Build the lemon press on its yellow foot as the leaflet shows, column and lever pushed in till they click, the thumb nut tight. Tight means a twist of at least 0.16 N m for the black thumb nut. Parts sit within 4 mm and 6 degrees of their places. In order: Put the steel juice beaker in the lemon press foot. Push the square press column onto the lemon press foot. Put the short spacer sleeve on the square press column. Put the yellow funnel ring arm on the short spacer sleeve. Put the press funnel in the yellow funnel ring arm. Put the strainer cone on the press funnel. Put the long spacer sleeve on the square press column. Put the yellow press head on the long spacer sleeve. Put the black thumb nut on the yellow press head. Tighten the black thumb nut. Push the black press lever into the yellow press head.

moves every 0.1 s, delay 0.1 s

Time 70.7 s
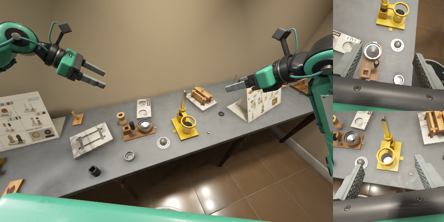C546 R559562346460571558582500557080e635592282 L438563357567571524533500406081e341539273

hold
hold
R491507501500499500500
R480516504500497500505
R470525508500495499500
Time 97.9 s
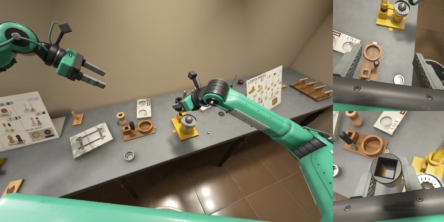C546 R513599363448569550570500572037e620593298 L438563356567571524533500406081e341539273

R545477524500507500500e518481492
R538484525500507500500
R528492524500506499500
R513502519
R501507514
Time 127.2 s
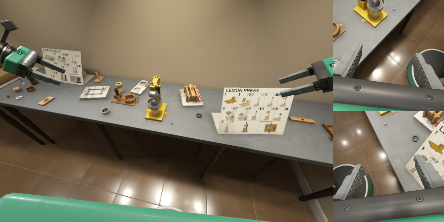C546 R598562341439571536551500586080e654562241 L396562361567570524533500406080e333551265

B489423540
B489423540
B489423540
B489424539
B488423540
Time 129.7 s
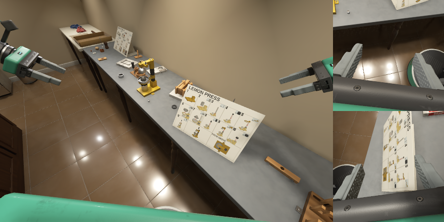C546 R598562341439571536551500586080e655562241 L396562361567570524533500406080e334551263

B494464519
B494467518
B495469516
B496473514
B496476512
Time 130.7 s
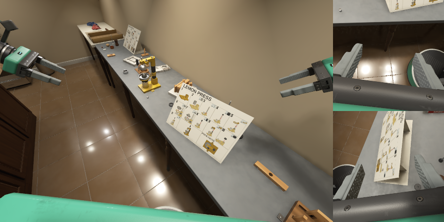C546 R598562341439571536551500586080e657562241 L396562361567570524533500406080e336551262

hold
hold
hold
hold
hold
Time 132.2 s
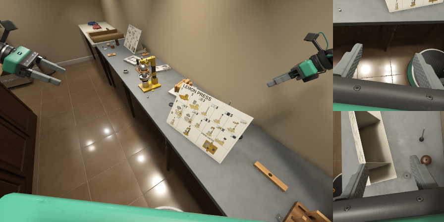C546 R611574366457582538579514559066e652567262 L396562361567570524533500406080e336551261

R511542513490517496500
R509546509491517497500
R508549504491517497497
R506552500491517497500
R505554497491517497500
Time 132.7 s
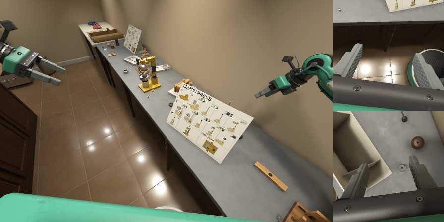C546 R616599372473591533594517529063e650572266 L396562361567570524533500406080e336551261

R504555495491517497500
R504553494491517497500
R503551493491517497500
R502548492491516497500
R501544491491516497500
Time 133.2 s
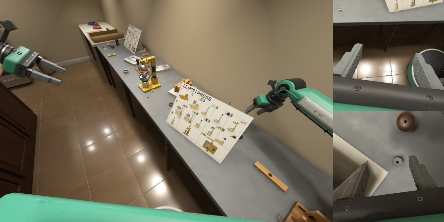C546 R617628370487596523599515495063e648579267 L396562361567570524533500406080e336551261

R501540491491517497500e493509508
R500532489492517497500
R499524487492517497500
R496517485492517498500
R495511485492517498500
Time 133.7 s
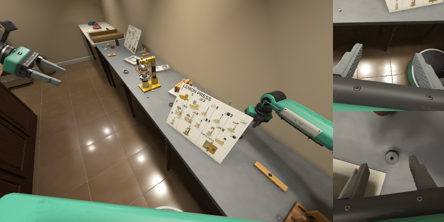C546 R617646364497600509593506463063e645585270 L396562361567570524533500406080e336551260

R496514486493515498500
R496521488495511499500
R498524492497506499500
R499521496
R500513498500501500500
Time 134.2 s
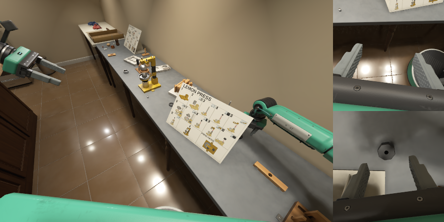C546 R615656359501600500583500444063e643588271 L396562361567570524533500406080e336551261

hold
hold
hold
R500506501
R499514503
R499521502
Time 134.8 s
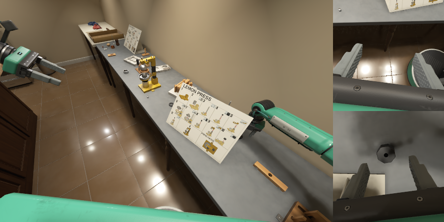C546 R615659359500600500583500444063e642590271 L396562361567570524533500406080e336551261

R499522501
R500519500
R501513500
R501506499
hold
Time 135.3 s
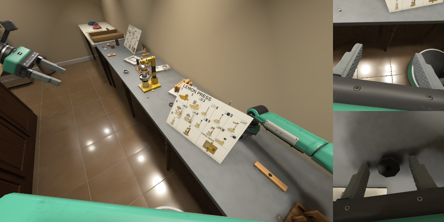C546 R615670360500600500583500444063e639594273 L396562361567570524533500406080e336551260

hold
R500499499500500500460
R500499499500500500460
R500499499500500500460
R500499499500500500468
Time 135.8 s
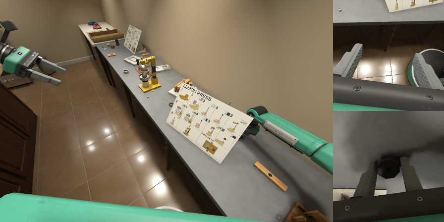C546 R615670360500600500583500444032e639594273 L396562361567570524533500406080e336551260

hold
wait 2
R500487500
R501474500
R501461501
R502454503
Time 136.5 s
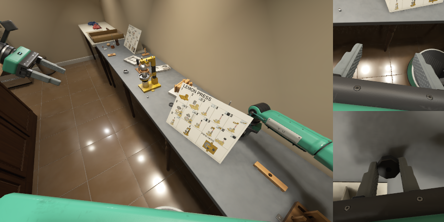C546 R615663361500600500583500444032e640592273 L396562361567570524533500406080e336551260

R502449506
R502448507500499501500
R503448507500498500500
R502448506500497500500
R502447504500496500500
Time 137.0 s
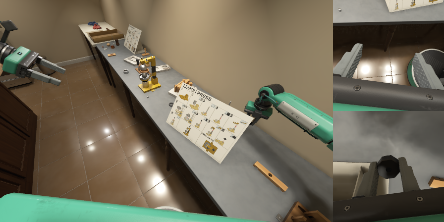C546 R616636364500600500584500446032e643584274 L396562361567570524533500406080e336551260

R501447503500495500500
R501448502500494500500
R501448501500492500500
R501449497499491500500
R502450493499491500500
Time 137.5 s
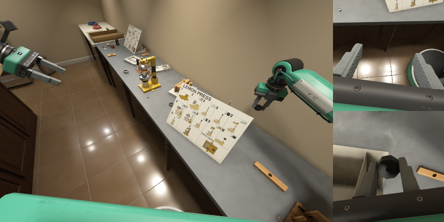C546 R616608366500600501590500456032e644574278 L396562361567570524533500406080e336551260

R504458485500492500500e507476495
R507470476500492500500e513477483
R511486465500493501500
R513498456500494501500
R514509454500496500500
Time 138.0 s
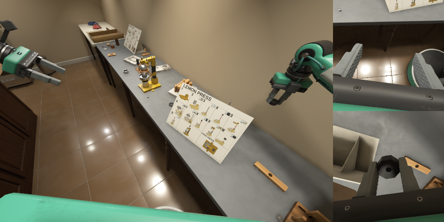C546 R620593354500600501595500469032e649564271 L396562360567570524533500406080e337551260

R512515457500497500500
R509514467
R506510477
R503505488
hold
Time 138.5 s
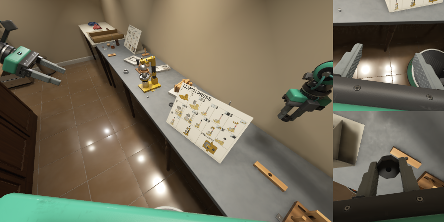C546 R624599336500600501596500473032e656563252 L396562361567570524533500406080e336551261

hold
hold
hold
B502502499
B505507498
B509512496
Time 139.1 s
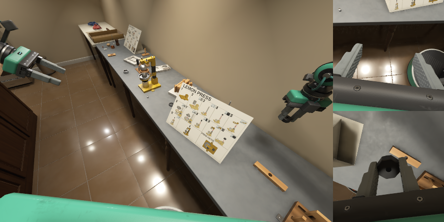C546 R624599336500600501596500473032e656563251 L396562361567570524533500406080e336551261

B513516494
B517521492
B521526490
B524530488
B527534487
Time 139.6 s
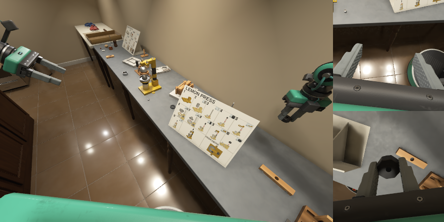C546 R624599337500600501596500473032e656563251 L396562361567571524533500406080e336551261

B530538486
B533542484
B536545483
B539548482
B541551480
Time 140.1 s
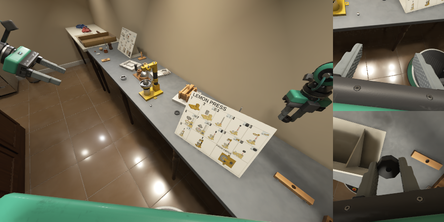C546 R624599336500600501596500473032e656563251 L396562361567570524533500406080e336551261

B543553479
B544555479
B545556479
B546557478
B548558478
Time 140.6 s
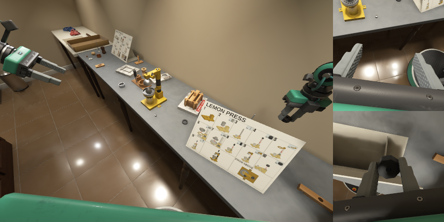C546 R624599336500600501596500473032e656563251 L396562361567570524533500406080e336551261

B547558478
B547559477
B547558478
B546557478
B545555479
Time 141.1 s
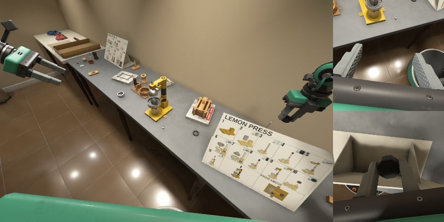C546 R624599336500600501596500473032e656563251 L396562361567570524533500406080e336551261

B543553479
B541551481
B539548482
B537546482
B534543483
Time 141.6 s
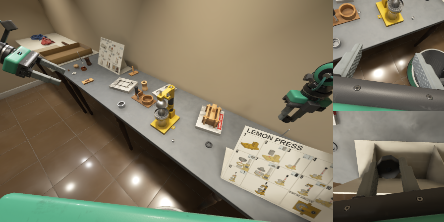C546 R624599336500600501596500473032e656563250 L396562361567570524533500406080e337551261

B531540485
B529535487
B526532488
B522527489
B518523491
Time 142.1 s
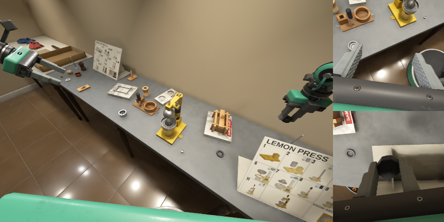C546 R624599336500600501596500473032e657563250 L396562361567570524533500406080e337551260

B514518493
B510514495
B507509497
hold
hold
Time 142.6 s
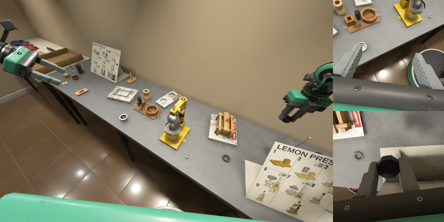C546 R624599336500600501596500473032e657563250 L396562360567570524533500406080e337551260

hold
hold
hold
hold
R488498503500497500500
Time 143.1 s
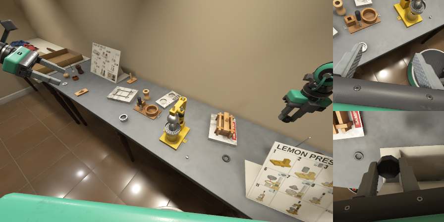C546 R624599336500600501596500473032e656563251 L396562361567570524533500406080e336551261

R476497506500494500500
R464496510500491500500
R455495512500489500500
R450494514500488500500
R450494514500488500500
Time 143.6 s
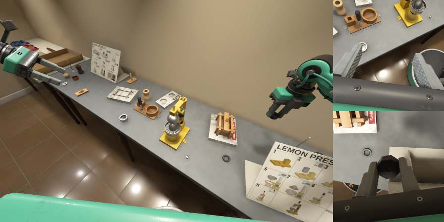C546 R610598341500600501599500485032e653565261 L396562361567570524533500406080e336551261

R450495514500488500500e482498539
R450495513500488500500e481491538
R450494513500487501500e478487539
R451495514500487501500e477487537
R451495514501488500500e474489537
